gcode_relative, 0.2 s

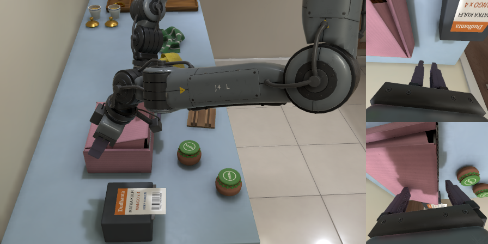R 385 100 117, 3 47 -88, -98 -18 -13, 90. L 439 290 159, 49 3 -87, -1 100 2, 20. Base. Camera 147 880 754, 12 -77 -63, -99 -16 1

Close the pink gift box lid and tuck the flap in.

T1 G91 G1 X-4.4 Y-0.9 Z-10.7 A-0.3 B1.8 C-0.1 S90.1
T2 G91 G1 X1.6 Y0.5 Z-0.4 A0.0 B0.2 C0.0 S19.7
